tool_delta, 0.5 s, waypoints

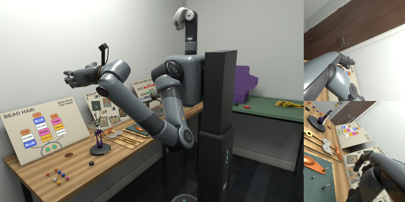R -109 463 1339, -40 90 15, -89 -35 -29, 28, tips 17 16 108, 27 77 109, 6 44 75, -13 41 67. L -290 80 771, -39 -9 92, 88 -33 34, 96, tips 17 13 122, 29 -106 124, 6 -107 125, -18 -107 121. Base. Camera 1378, -1 28 96, 100 4 0

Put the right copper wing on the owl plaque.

R500500500500500500501t500500500i499500500m500500500r500500500 L500500499 B523500504
